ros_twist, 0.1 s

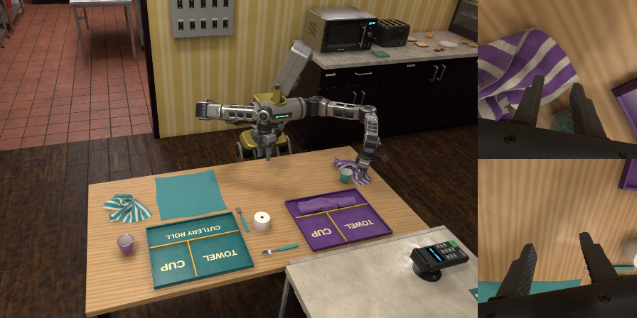R 398 -211 172, 17 0 -98, 93 33 16, 51. L 512 280 39, 0 1 -100, 70 -71 -1, 31. Base. Camera 1708 -798 1178, -77 27 -58, 30 95 4

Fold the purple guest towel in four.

right_twist: {linear: {x: 0.000, y: 0.000, z: 0.000}, angular: {x: 0.00, y: 0.00, z: 0.00}}
right_gripper: {position: 0.051}
left_twist: {linear: {x: 0.010, y: -0.006, z: 0.062}, angular: {x: 0.00, y: 0.00, z: 0.00}}
left_gripper: {position: 0.052}
cmd_vel: {linear: {x: 0.000, y: 0.000}, angular: {z: 0.00}}
